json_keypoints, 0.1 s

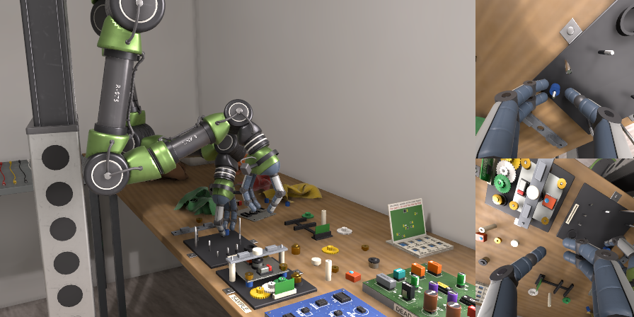R 365 -269 946, 0 0 -100, -65 76 0, 25, tips 0 -22 145, 12 21 146, -12 21 146. L 321 -88 829, 6 7 -100, -64 -76 -10, 25, tips 0 24 145, 12 -18 147, -12 -18 147. Base. Camera -59 -1327 1330, 31 92 -22, 95 -32 -2
{"right": {"points": [364.9, -269.0, 1065.8, 379.9, -285.9, 945.8, 350.6, -251.2, 945.9], "thumb": [0.0, -21.9, 145.3], "index": [11.5, 20.6, 146.3], "middle": [-11.5, 20.6, 146.3]}, "left": {"points": [314.2, -97.0, 948.3, 307.0, -105.4, 826.7, 335.9, -70.8, 831.0], "thumb": [0.0, 24.4, 145.5], "index": [11.5, -17.9, 147.0], "middle": [-11.5, -17.9, 147.0]}, "base": [0.0, 0.0, 0.000]}

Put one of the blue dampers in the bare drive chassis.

{"right": {"points": [374.2, -255.6, 1066.1, 389.9, -271.9, 946.0, 358.8, -238.2, 946.2], "thumb": [0.0, -22.2, 145.3], "index": [11.5, 20.9, 146.1], "middle": [-11.5, 20.9, 146.1]}, "left": {"points": [315.7, -92.7, 997.8, 309.5, -101.5, 876.2, 337.6, -67.3, 880.4], "thumb": [0.0, 22.4, 146.5], "index": [11.5, -17.8, 147.0], "middle": [-11.5, -18.0, 147.0]}}
